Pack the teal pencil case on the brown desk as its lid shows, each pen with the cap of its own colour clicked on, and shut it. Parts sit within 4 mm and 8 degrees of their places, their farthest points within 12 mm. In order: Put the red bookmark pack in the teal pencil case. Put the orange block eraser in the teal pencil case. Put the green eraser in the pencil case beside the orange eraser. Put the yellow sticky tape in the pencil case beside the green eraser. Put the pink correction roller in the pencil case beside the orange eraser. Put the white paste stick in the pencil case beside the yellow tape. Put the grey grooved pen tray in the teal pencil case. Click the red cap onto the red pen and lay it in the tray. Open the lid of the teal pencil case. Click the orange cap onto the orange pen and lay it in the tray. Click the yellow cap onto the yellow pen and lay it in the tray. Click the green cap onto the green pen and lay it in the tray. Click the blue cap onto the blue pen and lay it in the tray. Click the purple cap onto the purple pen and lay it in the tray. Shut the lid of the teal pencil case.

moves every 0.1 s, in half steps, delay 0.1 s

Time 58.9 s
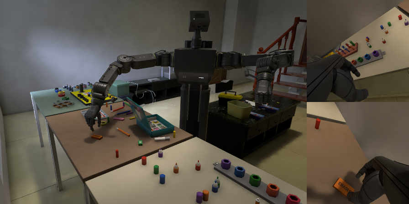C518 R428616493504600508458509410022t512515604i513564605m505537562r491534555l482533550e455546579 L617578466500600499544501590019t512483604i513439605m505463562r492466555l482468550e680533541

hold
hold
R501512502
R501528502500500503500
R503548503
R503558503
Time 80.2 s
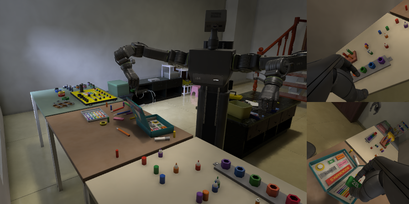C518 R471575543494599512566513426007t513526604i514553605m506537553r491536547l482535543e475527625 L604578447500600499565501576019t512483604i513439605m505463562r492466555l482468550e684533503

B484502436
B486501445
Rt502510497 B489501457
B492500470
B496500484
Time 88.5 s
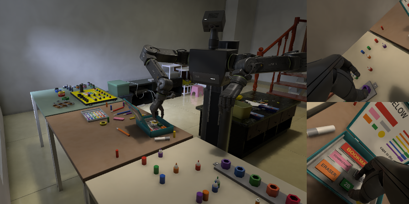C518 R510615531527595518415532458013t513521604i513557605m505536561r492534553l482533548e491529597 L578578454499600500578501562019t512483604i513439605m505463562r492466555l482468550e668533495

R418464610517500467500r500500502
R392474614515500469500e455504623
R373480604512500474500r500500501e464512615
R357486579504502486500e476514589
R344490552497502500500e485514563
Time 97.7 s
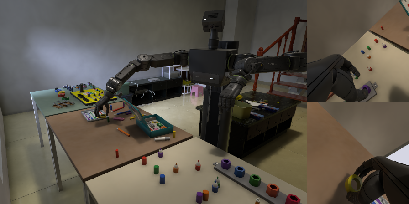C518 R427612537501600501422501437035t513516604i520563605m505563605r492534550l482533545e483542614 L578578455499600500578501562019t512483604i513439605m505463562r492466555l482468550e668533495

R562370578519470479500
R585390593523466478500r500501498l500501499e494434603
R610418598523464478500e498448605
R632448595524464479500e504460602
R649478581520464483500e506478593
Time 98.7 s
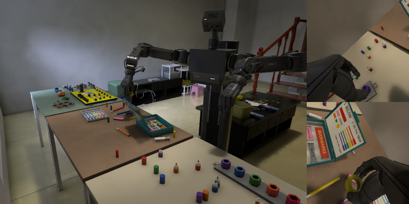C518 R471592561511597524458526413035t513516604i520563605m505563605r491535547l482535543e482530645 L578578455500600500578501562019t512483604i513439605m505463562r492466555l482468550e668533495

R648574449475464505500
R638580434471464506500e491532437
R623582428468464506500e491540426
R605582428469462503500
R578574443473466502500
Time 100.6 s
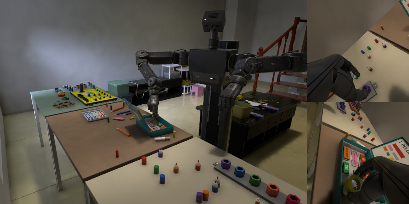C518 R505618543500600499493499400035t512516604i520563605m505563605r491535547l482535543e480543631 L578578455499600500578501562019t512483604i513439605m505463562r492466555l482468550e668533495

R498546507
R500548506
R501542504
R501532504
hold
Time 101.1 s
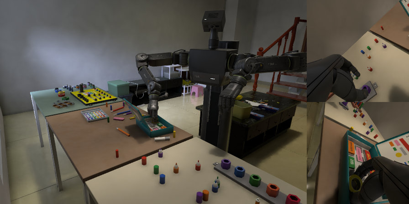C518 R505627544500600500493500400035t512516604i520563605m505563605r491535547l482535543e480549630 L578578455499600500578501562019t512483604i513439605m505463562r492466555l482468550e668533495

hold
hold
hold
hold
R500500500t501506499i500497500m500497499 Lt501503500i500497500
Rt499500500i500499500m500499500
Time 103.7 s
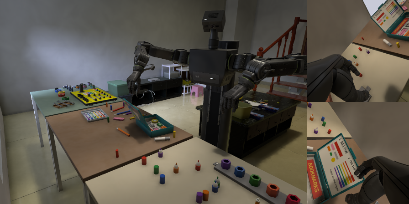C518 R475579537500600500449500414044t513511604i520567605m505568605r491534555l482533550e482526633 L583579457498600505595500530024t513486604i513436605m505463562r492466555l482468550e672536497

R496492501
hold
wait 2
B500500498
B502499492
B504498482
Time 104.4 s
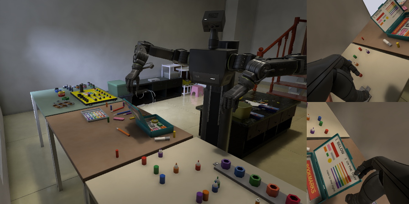C518 R474578538500600500448500415044t513511604i520567605m505568605r491534555l482533550e482525634 L582579457498600505595500530024t513486604i513436605m505463562r492466555l482468550e671536496

B506496472
B507495462
B509493453
B510492445
B512491438
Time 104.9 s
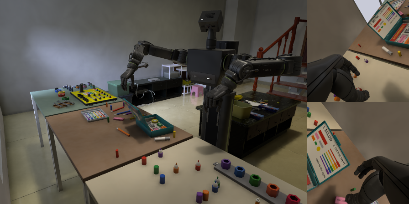C518 R461578554500600500437500422044t513511604i520567605m505568605r491534555l482533550e482525651 L559579461499600505598501517024t513486604i513436605m505463562r492466555l482468550e648536487

B513491432
B514490426
B514489422
B515488418
B515488416
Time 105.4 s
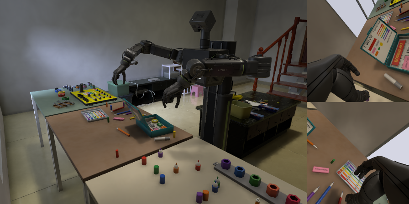C518 R442578593500600500419500441044t513511604i520567605m505568605r491534555l482533550e488525682 L513579477500600506600500491024t513486604i513436605m505463562r492466555l482468550e605536480

B516488415
B516488415
B516488417
B515489420
B514490423
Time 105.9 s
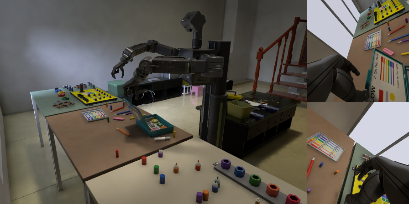C518 R434578643500600500405500468044t513511604i520567605m505568605r491534555l482533550e504525714 L466579512502600505592500462024t513486604i513436605m505463562r492466555l482468550e555536486

B513490428
B512490434
B511492441
B510493448
B508494457
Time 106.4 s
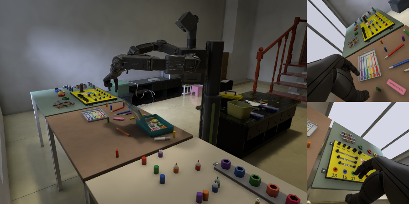C518 R439578683500600500400500492044t513511604i520567605m505568605r491534555l482533550e523525734 L438579548503600504580500441024t513486604i513436605m505463562r492466555l482468550e520536500

B506495466
B505497475
B503499485
hold
hold
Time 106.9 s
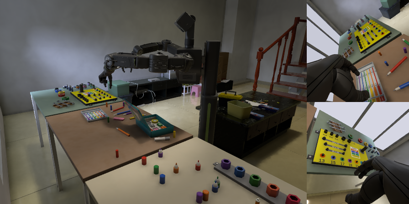C518 R443578698500600500400500501044t513511604i520567605m505568605r491534555l482533550e530525739 L430579564503600504574500433024t513486604i513436605m505463562r492466555l482468550e508536507

hold
hold
hold
hold
hold
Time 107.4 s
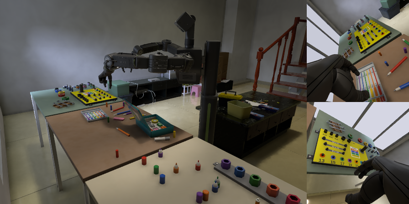C518 R443578698500600500400500501044t513511604i520567605m505568605r491534555l482533550e530525739 L430579563503600504574500433024t513486604i513436605m505463562r492466555l482468550e509536507

hold
L506508498500508500500
L510518497502518499500
L516536491503532497500
L522552486503546495500
L528570484505560493500
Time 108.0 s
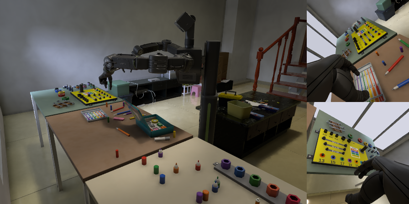C518 R443578698500600500400500501044t513511604i520567605m505568605r491534555l482533550e530525739 L431582563505600505567500426024t513486604i513436605m505463562r492466555l482468550e509538507

L533582480505570490500
L536590480505576490500
L537592479504580489500
L538594480504582489500
L537592481504580489500e443528544
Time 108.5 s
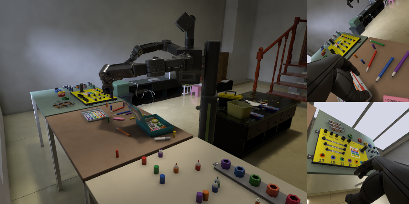C518 R443578698500600500400500501044t513511604i520567605m505568605r491534555l482533550e530525739 L437599558513599503525499403024t513486604i513436605m505463562r492466555l482468550e503543510

L535584483502574490500
L529572485501564492500
L525556489499550493500
L519540491499536496500
L512524495497522497500
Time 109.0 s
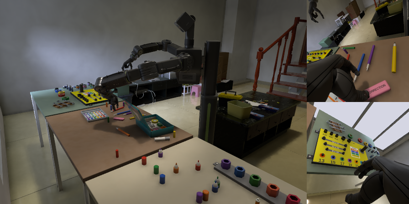C518 R443578698500600500400500501044t513511604i520567605m505568605r491534555l482533550e530525739 L443614555520598497481501402024t513486604i513436605m505463562r492466555l482468550e495548517

hold
hold
hold
L503498500
hold
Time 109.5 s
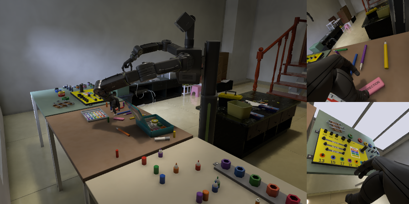C518 R443578698500600500400500501044t513511604i520567605m505568605r491534555l482533550e530525739 L444617554520598494474500403024t513486604i513436605m505463562r492466555l482468550e494549518

L503500500
L506512500
L509528498500502500500
L513546497
L515558495
L513556497
L511546498
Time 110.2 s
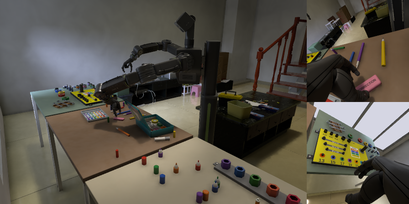C518 R443578698500600500400500501044t513511604i520567605m505568605r491534555l482533550e530525739 L446624554520598494473500404024t513486604i513436605m505463562r492466555l482468550e494552519

L510528499
L506514500
hold
hold
hold
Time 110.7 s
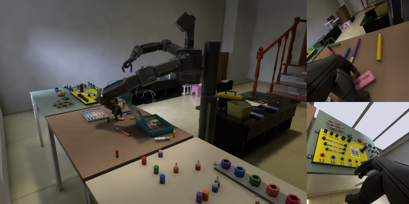C518 R443578698500600500400500501044t513511604i520567605m505568605r491534555l482533550e530525739 L447629554520598494473500404024t513486604i513436605m505463562r492466555l482468550e494554519

hold
hold
L501496502
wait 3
Lt500497500i500502500
Lt500491500i500508500
Lt500496500i500505500
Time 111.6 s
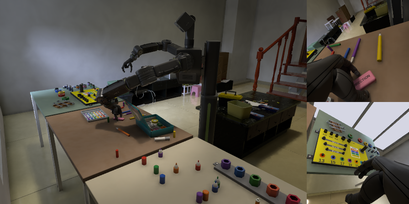C518 R443578698500600500400500501044t513511604i520567605m505568605r491534555l482533550e530525739 L447629554520598494473500404020t513483604i513438605m505463562r492466555l482468550e493554519

Lt500494499i500505499m500500499r500500499
Lt500499500i500501500m500501500r499500500
Lt500497500i500504500
Lt500500501i500501500
Lt500495499i500505499m500500499r500500499l500499499
Lt501490498i501509498m500500497r500500497l501500498
Lt501490497i501509498l501500498
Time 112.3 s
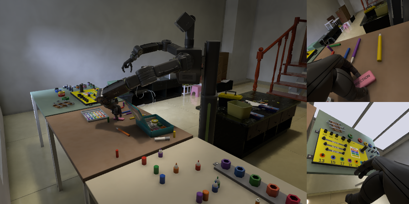C518 R443578698500600500400500501044t513511604i520567605m505568605r491534555l482533550e530525739 L447629554520598494473500404012t513478604i513443605m505464562r491466555l482467549e493554519

L501496502t501488497i502511497m500500497l501500498
L498484501m500500497r500500498l500500498
L494466502i501512497r500500498l500500498e500482500
L490444503498496501500i501511497m500500497r500500498l500500498e497474497
L487422506494488500500e503462492
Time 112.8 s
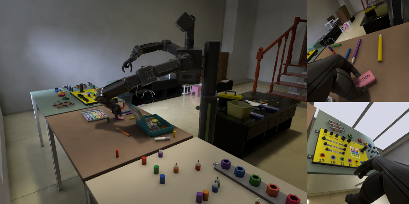C518 R443578698500600500400500501044t513511604i520567605m505568605r491534555l482533550e530525739 L446626554520598494473500404011t513477604i513444605m505464557r491466551l482467546e493552519

L485398513487474498500m500500497r500499498l500499498e511450485
L487376522482460497500
L493362541480446499500
L503356558480434501500m500499499r500499498l500499499
L514362575484424503500
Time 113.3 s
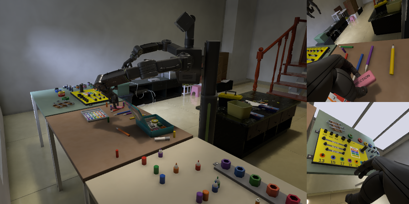C518 R443578698500600500400500501044t513511604i520567605m505568605r491534555l482533550e530525739 L443605558523597490495491401011t513477604i513444605m505464554r491465549l482466544e498542514

L522370581490420506500
L524384577497424508500e540462473
L521398567503432510500e533470480
L515418551508448509500e527474485
L512440535508462506500e518486490
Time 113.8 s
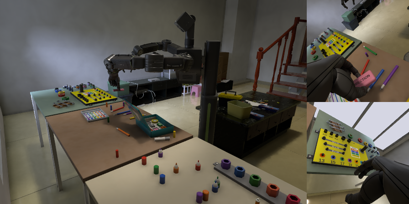C518 R443578698500600500400500501044t513511604i520567605m505568605r491534555l482533550e530525739 L446581572522597495543486411012t513477604i513444605m505463553r492465547l482465543e506534509

L507462520505478503500
hold
hold
hold
hold
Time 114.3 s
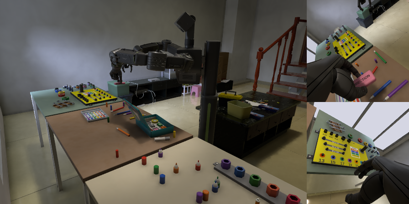C518 R443578698500600500400500501044t513511604i520567605m505568605r491534555l482533550e530525739 L447575576520598501555490417012t513477604i513444605m505463553r492465547l482465543e507533508

B500500501
B498501507
B495503518
B492506532
B489508545
B486510557
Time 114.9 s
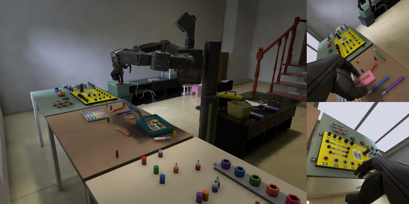C518 R440578687500600500400500495044t513511604i520567605m505568605r491534555l482533550e523525732 L452575566520598502560489420012t513477604i513444605m505463553r492465547l482465543e519533500

B484511566
B482512572
B480512577
B480513579
B480513578
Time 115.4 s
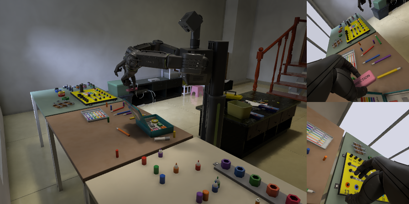C518 R436578644500600500405500470044t513511604i520567605m505568605r491534555l482533550e504525707 L478575529519598507578489438012t513477604i513444605m505463553r492465547l482465543e561533482

B481512574
B483511569
B485510561
B488508550
B491506538
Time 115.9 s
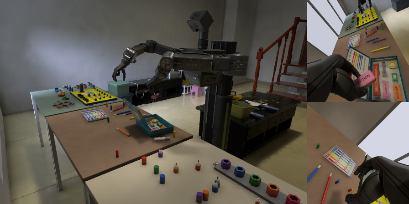C518 R443578601500600500415500447044t513511604i520567605m505568605r491534555l482533550e493525681 L512575501516598512591490459012t513477604i513444605m505463553r492465547l482465543e601533476

B494504525
B497502511
hold
hold
hold
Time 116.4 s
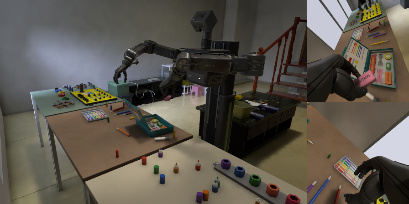C518 R446578592500600500418500442044t513511604i520567605m505568605r491534555l482533550e492525676 L521575495516598512593490465012t513477604i513444605m505463553r492465547l482465543e609533476

hold
hold
L498510507500492500500
L490526516499482498500
L481552530497466497500
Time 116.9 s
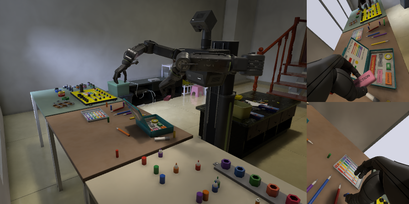C518 R446578592500600500418500442044t513511604i520567605m505568605r491534555l482533550e492525676 L520576496516598513594489466012t513477604i513444605m505463553r492465547l482465543e609534476

L471574543496452495500
L460596558496438493500
L454612569496428493500
L452622573496422493500e403504507
L457624566499420493500e393510513
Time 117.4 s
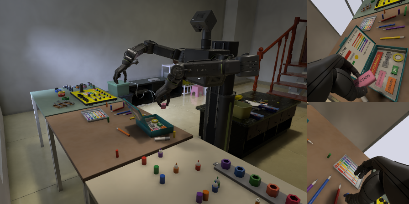C518 R446578592500600500418500442044t513511604i520567605m505568605r491534555l482533550e492525676 L514593505516597516599483502012t513477604i513444605m505463553r492465547l482465543e598534476

L468614551500426494500
L479600534500436497500
L490580519500454497500
L497560508499472498500
L500536503500486500500
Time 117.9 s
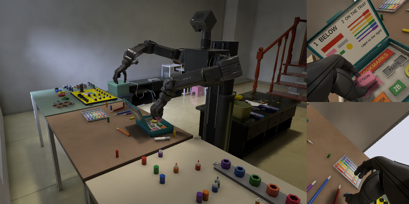C518 R446578592500600500418500442044t513511604i520567605m505568605r491534555l482533550e492525676 L508613513512597522588479543012t513477604i513444605m505463553r492465547l482465543e584539478

hold
hold
hold
hold
L503512503496500498500
L503526503492502497500
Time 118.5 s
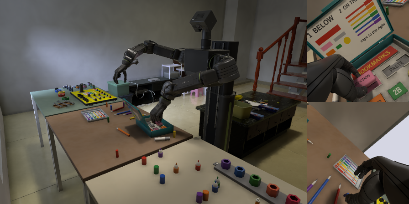C518 R446578592500600500418500442044t513511604i520567605m505568605r491534555l482533550e492525676 L508617513511597522586479547012t513477604i513444605m505463553r492465547l482465543e583540478

L504540505492502497500
L505548503e475514508
L504544502e481516506
L504536502
L501522502
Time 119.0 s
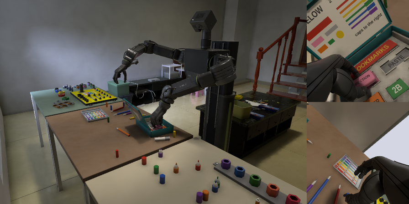C518 R446578592500600500418500442044t513511604i520567605m505568605r491534555l482533550e492525676 L508625513513597518586479547012t513477604i513444605m505463553r492465547l482465543e580543479

hold
L501504504
L500500506
L500502503507500505500
L500504500512500508500
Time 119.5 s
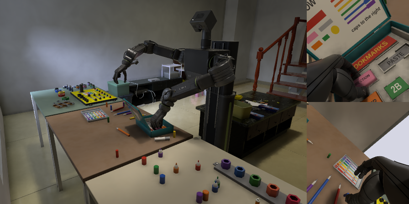C518 R446578592500600500418500442044t513511604i520567605m505568605r491534555l482533550e492525676 L508627514513597518586480547012t513477604i513444605m505463553r492465547l482465543e579544480

L500504497
L499502496
hold
hold
hold
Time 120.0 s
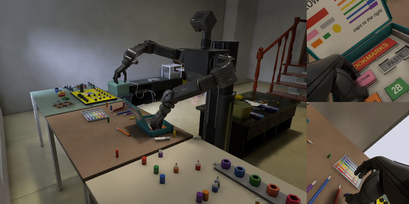C518 R446578592500600500418500442044t513511604i520567605m505568605r491534555l482533550e492525676 L507627514510597524587480546012t513477604i513444605m505463553r492465547l482465543e581545479

hold
Lt500494499i500506499
Lt500501500i500501500
Li500499500
Lt500501500i500498500
Lt500501500i500498500
